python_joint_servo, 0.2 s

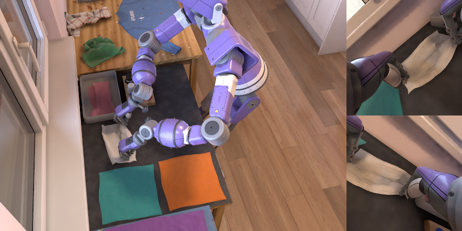R joints 82 2 -89 78 22 -79 86, 520 109 23, 1 1 -100, 100 -5 1, 0, tips 11 52 121, 20 43 123, 3 64 124, -13 52 122. L joints 69 62 -70 98 41 -42 44, 530 289 22, 2 0 -100, -99 12 -2, 0, tips 13 -42 121, 22 -48 125, 3 -50 126, -13 -50 122. Torso joints 453. Base. Camera 519 1186 1392, -14 -61 -78, -97 23 -1
right.servo_j([1.436, 0.036, -1.547, 1.363, 0.379, -1.379, 1.505])
right.gripper.move(0.000)
right.move_thumb(0.011, 0.052, 0.121)
right.move_index(0.020, 0.043, 0.123)
right.move_middle(0.003, 0.064, 0.124)
right.move_ring(-0.013, 0.052, 0.122)
left.servo_j([1.200, 1.077, -1.219, 1.704, 0.711, -0.728, 0.760])
left.gripper.move(0.000)
left.move_thumb(0.013, -0.042, 0.121)
left.move_index(0.022, -0.048, 0.125)
left.move_middle(0.003, -0.050, 0.126)
left.move_ring(-0.013, -0.050, 0.122)
torso.move(0.453)
base.move(0.000, 0.000, 0.000)

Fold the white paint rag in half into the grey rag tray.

right.move_thumb(0.021, 0.086, 0.098)
right.move_index(0.018, 0.024, 0.112)
right.move_middle(0.004, 0.053, 0.120)
right.move_ring(-0.012, 0.052, 0.122)
left.gripper.move(0.029)
left.move_thumb(0.010, -0.004, 0.123)
left.move_index(0.023, -0.058, 0.128)
left.move_middle(0.004, -0.047, 0.123)
left.move_ring(-0.012, -0.047, 0.119)
